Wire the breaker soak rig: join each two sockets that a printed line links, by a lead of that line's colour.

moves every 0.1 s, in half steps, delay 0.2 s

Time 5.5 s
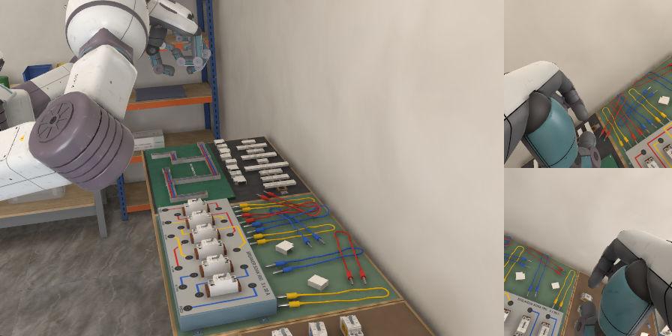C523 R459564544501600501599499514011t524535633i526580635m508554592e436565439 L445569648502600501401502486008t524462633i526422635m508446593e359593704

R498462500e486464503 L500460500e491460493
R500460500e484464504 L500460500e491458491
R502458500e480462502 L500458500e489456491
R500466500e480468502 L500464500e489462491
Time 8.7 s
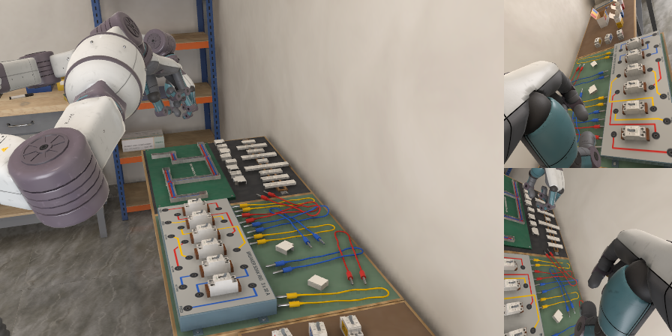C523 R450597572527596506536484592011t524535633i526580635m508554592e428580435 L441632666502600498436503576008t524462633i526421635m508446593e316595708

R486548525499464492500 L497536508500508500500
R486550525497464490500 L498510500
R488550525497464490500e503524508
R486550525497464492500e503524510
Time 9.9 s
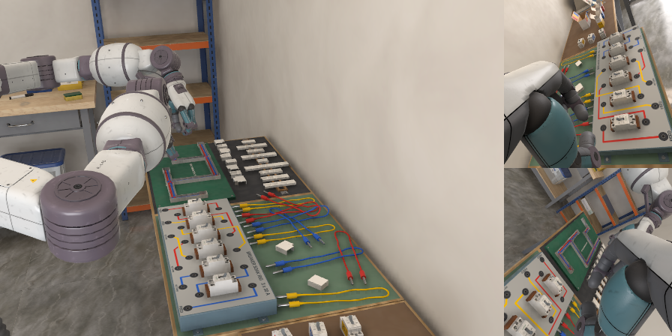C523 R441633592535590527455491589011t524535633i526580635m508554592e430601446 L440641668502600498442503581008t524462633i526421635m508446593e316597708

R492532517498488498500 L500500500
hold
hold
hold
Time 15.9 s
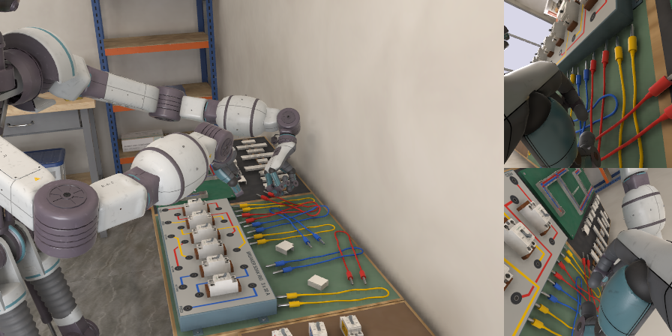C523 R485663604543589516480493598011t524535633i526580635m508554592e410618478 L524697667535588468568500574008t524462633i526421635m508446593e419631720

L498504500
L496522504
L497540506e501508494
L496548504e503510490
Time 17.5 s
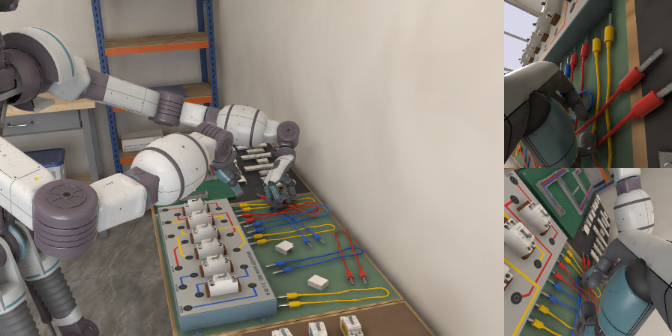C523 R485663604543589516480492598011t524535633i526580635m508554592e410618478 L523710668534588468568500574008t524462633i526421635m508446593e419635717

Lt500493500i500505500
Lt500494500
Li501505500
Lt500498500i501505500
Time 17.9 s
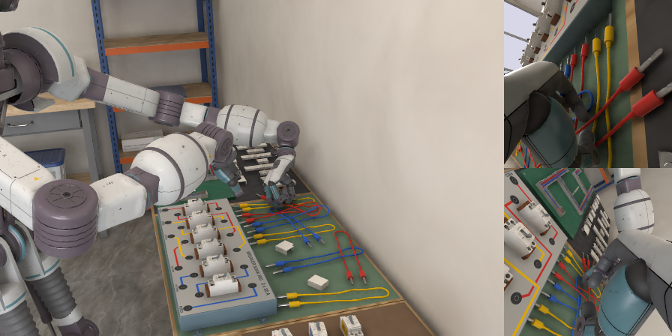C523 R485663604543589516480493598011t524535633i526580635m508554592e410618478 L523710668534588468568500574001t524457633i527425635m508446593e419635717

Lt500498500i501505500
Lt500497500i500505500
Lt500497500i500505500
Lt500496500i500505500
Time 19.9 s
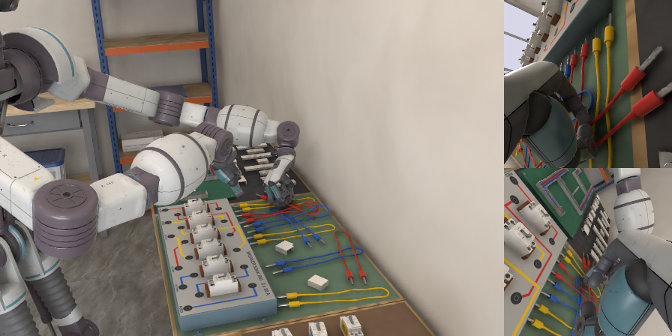C523 R485663604543589516480493598011t524535633i526580635m508554592e410618478 L523710668534588468568500574000t525451633i528435635m508446580e419635717

L500458500500498502500
L500444500500492504500
L504434496501484508500
L503432494503476512500
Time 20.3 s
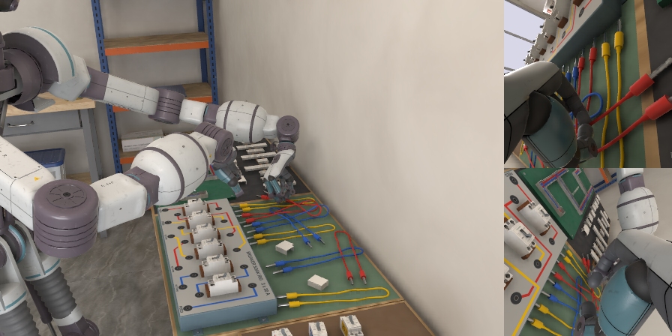C523 R485663604543589516480492598011t524535633i526580635m508554592e410618478 L523701668534589469565501576000t525451633i528435635m508444579e418632720

L505432493504472516500e498468522
L507434491504468518500
L507438493504468518500
L507442491504468516500
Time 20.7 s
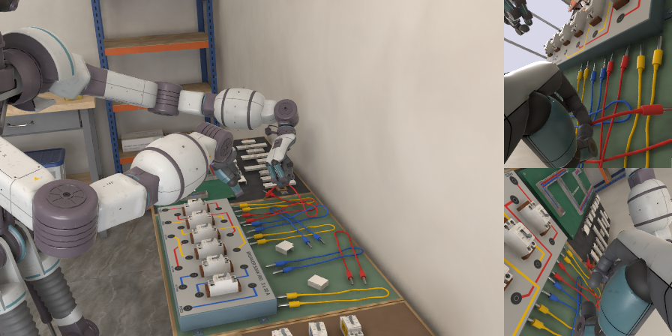C523 R485663604543589516480492598011t524535633i526580635m508554592e410618478 L524687667530593479548504588000t525451633i528435635m508444579e418626725

L507442493504468516500
L507442493504466516500
L509440491502466516500
L507440491502468516500
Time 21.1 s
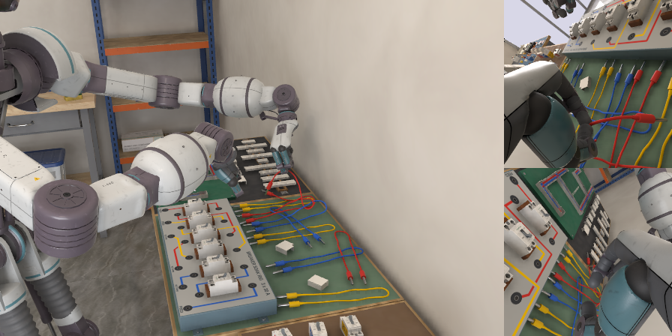C523 R485663604543589516480493598011t524535633i526580635m508554592e410618478 L525674665522597489524506597000t525451633i528435635m508444579e418621728

L509438493504470516500e509468507
L509436493503472514500
L508442495503478510500
L506454495501484508500
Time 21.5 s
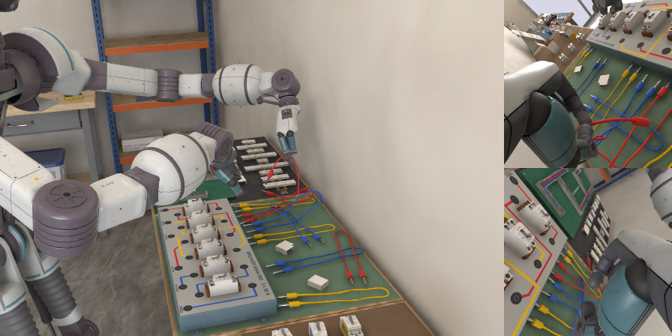C523 R485663604543589516480493598011t524535633i526580635m508554592e410618478 L527661664512599496500505600000t525451633i528435635m508444579e420614729

L504474496
L502490498500498502500
L500500500
hold
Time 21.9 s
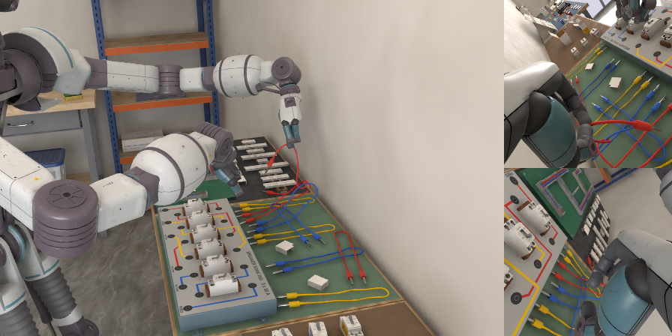C523 R485663604543589516480493598011t524535633i526580635m508554592e410618478 L527654663509600497492504600000t525451633i528435635m508444579e421612729

hold
hold
hold
hold
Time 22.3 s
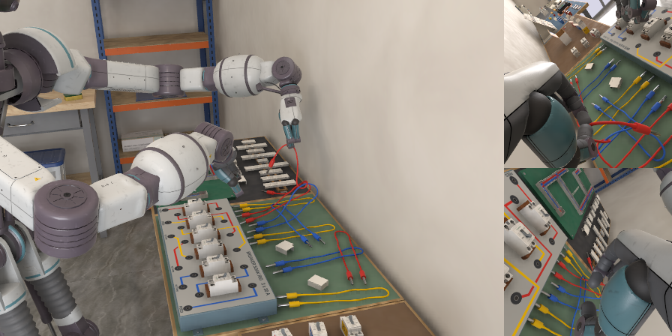C523 R485663604543589516480493598011t524535633i526580635m508554592e410618478 L527654663509600497492504600000t525451633i528435635m508444579e421612729

hold
hold
hold
L502484496500498500500
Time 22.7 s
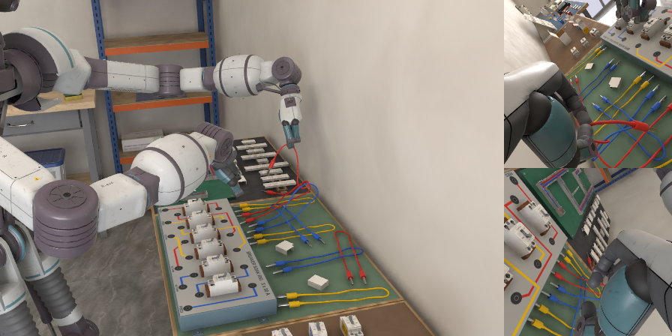C523 R485663604543589516480493598011t524535633i526580635m508554592e410618478 L527654663509600497493504600000t525451633i528435635m508444579e421612729

L503466492500496500500
L505448485500496502500
L506440483500494504500
L508438481500492504500
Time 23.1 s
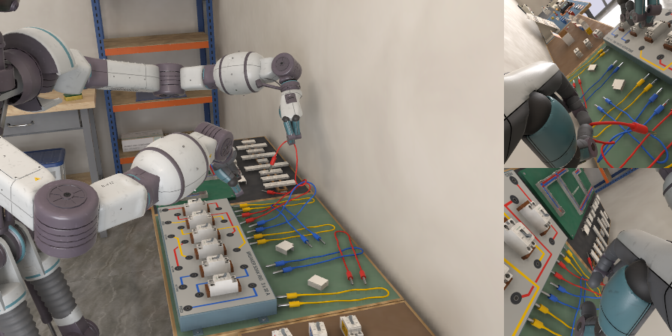C523 R485663604543589516480493598011t524535633i526580635m508554592e410618478 L528648662508600497490504599000t525451633i528435635m508444579e422611728

L508436483498492504500
L506436483498492504500e517474492
L506436483498490504500
L506436483498490504500
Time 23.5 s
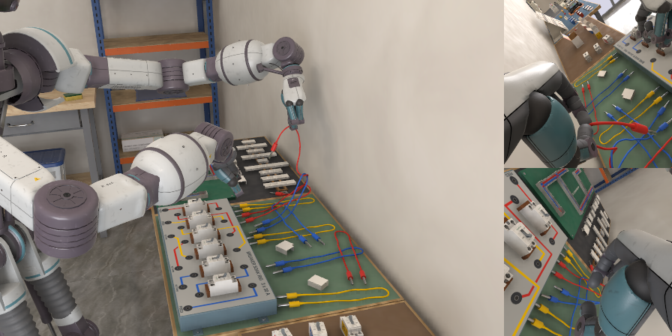C523 R485663604543589516480493598011t524535633i526580635m508554592e410618478 L529634658505600497484504599000t525451633i528435635m508444579e426606726

L508436483500492504500
L508438481500494504500
L506442481498494504500
L505450487500494502500
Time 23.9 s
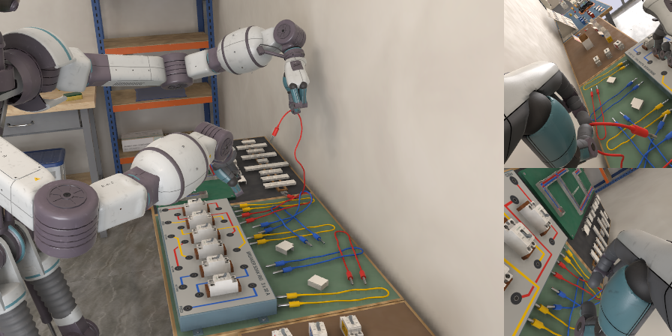C523 R485663604543589516480493598011t524535633i526580635m508554592e410618478 L531620654502600497478503597000t525451633i528435635m508444579e430601722

L505462489500496500500
L501480494
hold
hold
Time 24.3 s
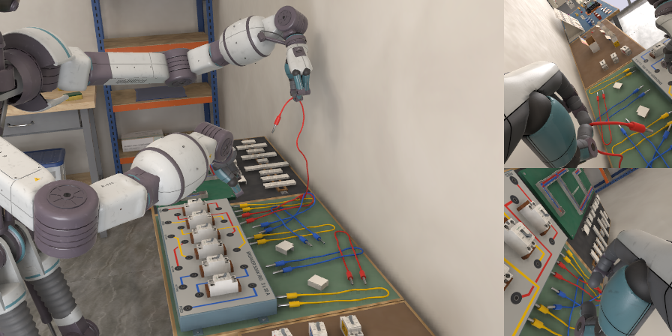C523 R485663604543589516480493598011t524535633i526580635m508554592e410618478 L531612652501600497475503597000t525451633i528435635m508444579e433599720

hold
hold
hold
hold
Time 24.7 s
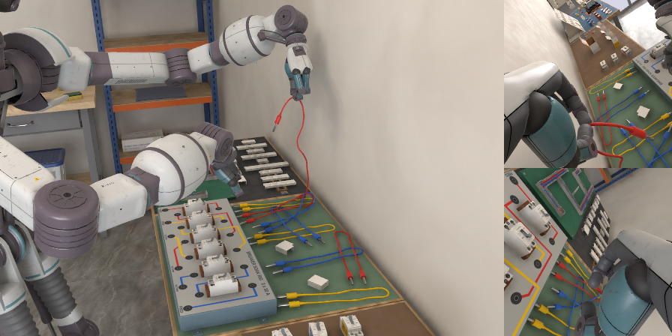C523 R485663604543589516480493598011t524535633i526580635m508554592e410618478 L531612652501600497475504597000t525451633i528435635m508444579e433599720

hold
hold
hold
hold
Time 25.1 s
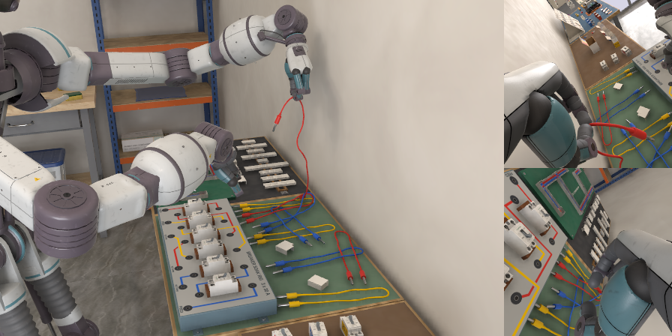C523 R485663604543589516480493598011t524535633i526580635m508554592e410618478 L531612652501600497475504597000t525451633i528435635m508444579e433599720

hold
hold
hold
hold
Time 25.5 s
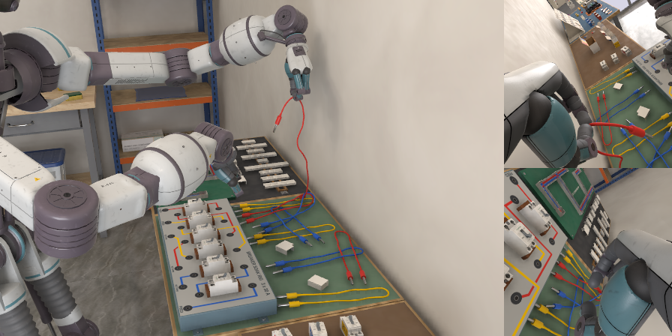C523 R485663604543589516480493598011t524535633i526580635m508554592e410618478 L531612652501600497475504597000t525451633i528435635m508444579e433599720

hold
hold
hold
hold
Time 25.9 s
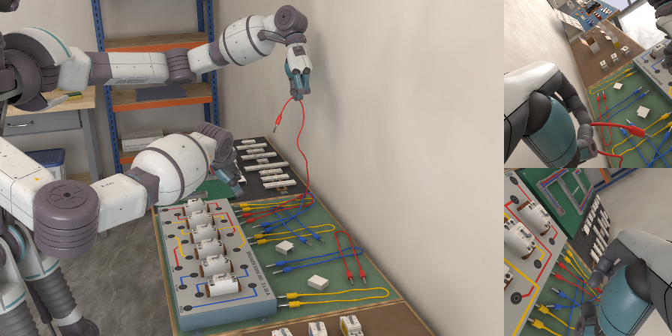C523 R485663604543589516480493598011t524535633i526580635m508554592e410618478 L531612652501600497475504597000t525451633i528435635m508444579e433599720

hold
hold
L497490506
L493480515
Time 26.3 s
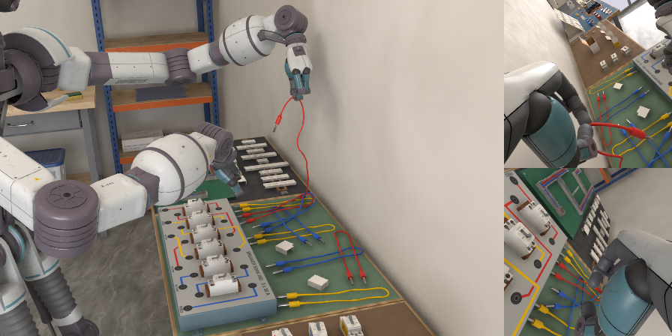C523 R485663604543589516480493598011t524535633i526580635m508554592e410618478 L531612652501600497475504597000t525451633i528435635m508444579e433599720

L490472519
L488472519e493482513
L488472519500500502500
L488470519
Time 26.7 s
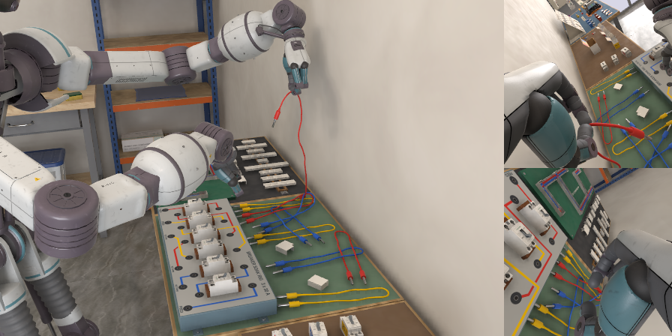C523 R485663604543589516480492598011t524535633i526580635m508554592e410618477 L530607655501600497475504597000t525451633i528435635m508444579e431596722

L487468515
L487466511
L485466508
L484464504
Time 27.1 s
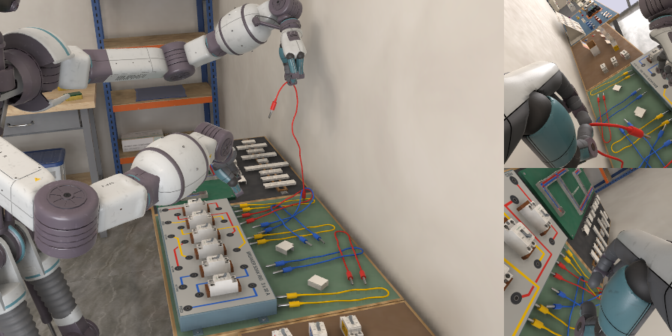C523 R485663604543589516480492598011t524535633i526580635m508554592e410618477 L527600659501600497475503597000t525451633i528435635m508444579e430594724

L486464499
L485466495
L485468491
L485466491
